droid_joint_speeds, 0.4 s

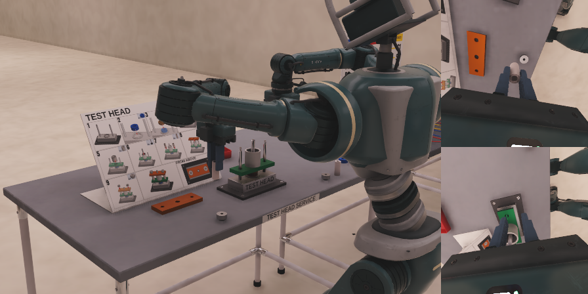R joints 104 30 -95 105 -78 89 -16, 421 -83 185, 0 0 -100, -100 0 0, 28. L joints 111 60 -109 123 98 -84 -29, 376 234 151, 0 0 -100, -100 0 0, 19. Torso joints 376. Base. Camera -645 1149 628, 71 -64 -30, -67 -74 0

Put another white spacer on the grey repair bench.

[-0.07, -0.63, 0.02, -0.66, -0.01, 0.00, -0.02, 0.75, -0.28, 0.58, -0.21, 0.17, -0.48, 0.18, -0.34, 1.00, 0.000, 0.000, 0.000, 0.000]
